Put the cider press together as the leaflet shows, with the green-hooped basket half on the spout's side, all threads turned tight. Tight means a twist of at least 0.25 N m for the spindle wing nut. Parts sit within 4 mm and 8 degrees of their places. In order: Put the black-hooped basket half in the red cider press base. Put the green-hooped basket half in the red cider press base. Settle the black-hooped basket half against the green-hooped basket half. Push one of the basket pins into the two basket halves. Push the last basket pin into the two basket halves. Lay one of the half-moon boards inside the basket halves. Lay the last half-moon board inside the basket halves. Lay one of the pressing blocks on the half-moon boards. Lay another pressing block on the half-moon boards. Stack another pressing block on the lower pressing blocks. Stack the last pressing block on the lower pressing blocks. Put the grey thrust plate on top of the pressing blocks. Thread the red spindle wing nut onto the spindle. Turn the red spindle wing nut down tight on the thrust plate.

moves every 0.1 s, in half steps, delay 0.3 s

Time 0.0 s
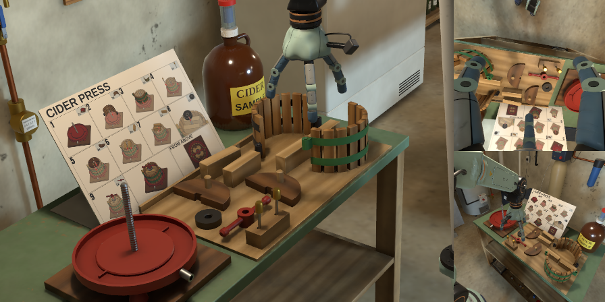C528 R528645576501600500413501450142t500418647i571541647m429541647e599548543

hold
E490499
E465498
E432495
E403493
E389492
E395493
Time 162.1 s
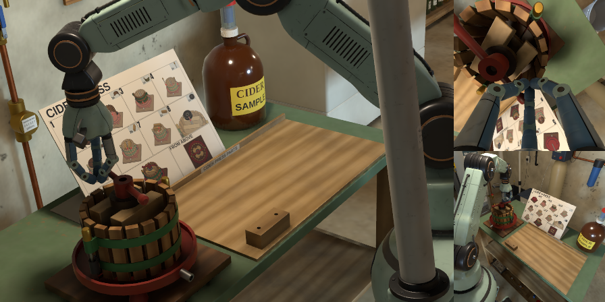C528 R426661546500600500412500547003t500491647i508505647m492505647e509575536

R532496479
R535500478
R534500480
R531500480
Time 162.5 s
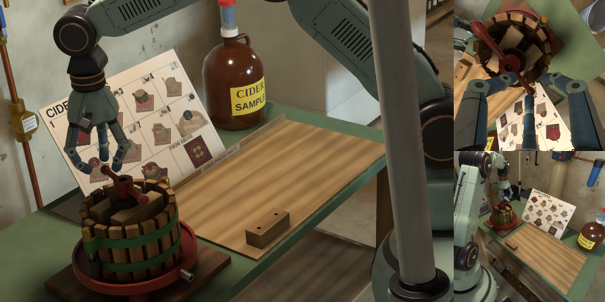C528 R431654543499600500412499547046t500468647i526515647m474515647e514569535

R523500485
hold
hold
hold
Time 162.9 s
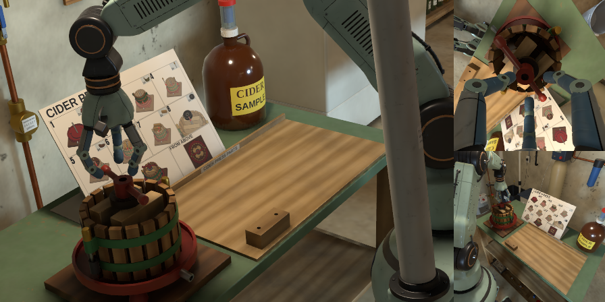C528 R438654538500600500412499547052t500467647i529517647m471517647e521563533

R500500500
hold
R502508501500494500500
R500518503500486500500
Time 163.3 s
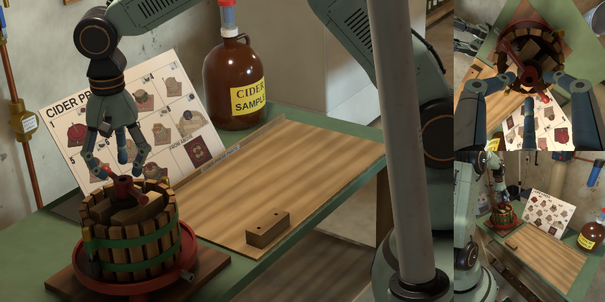C528 R439654538500600500412500547052t500467647i529517647m471517647e521563533

R499526502
R500532500
R500530500
R500522500
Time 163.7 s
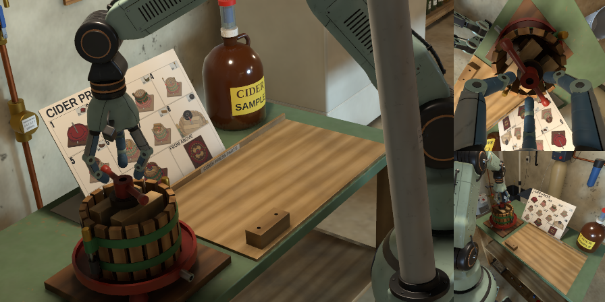C528 R439658538500600500409500542052t500467647i529517647m471517647e520564533

R500512500
hold
hold
R500500500t500505500i496497500m505497500
